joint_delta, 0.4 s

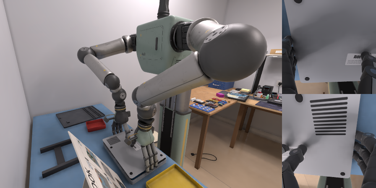R joints 76 10 -119 112 -57 -25 -88, 310 17 47, -1 13 -99, 7 -99 -13, 90, tips 0 -55 145, 23 53 146, 0 53 147, -23 53 146. L joints 76 48 -123 127 -51 -31 -108, 299 192 47, 1 -10 -99, 6 -99 10, 126, tips 0 75 145, 23 -74 147, 0 -74 147, -23 -74 147. Torso joints 852. Base. Camera 584 598 482, -53 -80 -28, -83 55 3

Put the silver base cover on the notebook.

R488498498488519496486485t500500500i500492501m500492500r500492500 L492491500490503500500491t500500500i500508503m500509503r500509503 B500500500
